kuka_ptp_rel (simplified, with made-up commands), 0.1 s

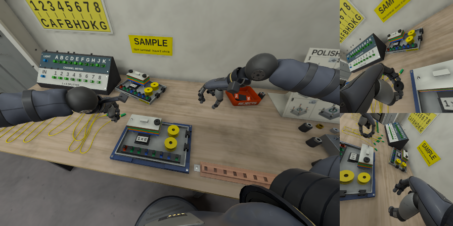R joints 126 81 -119 127 88 -56 18, 450 -280 975, 0 0 -100, 87 50 0, 40, tips 14 19 124, 24 74 125, 6 74 125, -10 40 66, -21 39 60. L joints 106 42 -111 118 58 -67 83, 530 128 917, 0 0 -100, -100 5 0, 22, tips 15 -28 124, 24 -66 125, 7 -65 125, -10 -43 56, -22 -42 51. Torso joints 622. Base. Head -15 48. Camera 126 -20 1331, 65 -17 -74, -26 -97 0

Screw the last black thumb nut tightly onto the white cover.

R: PTP_REL {A1 -0.01, A2 -0.06, A3 0.00, A4 -0.02, A5 -0.01, A6 0.01, A7 0.04}
L: PTP_REL {A1 -0.59, A2 -3.64, A3 0.76, A4 -1.36, A5 0.48, A6 -3.42, A7 4.94}
L: GRIP(7.5)
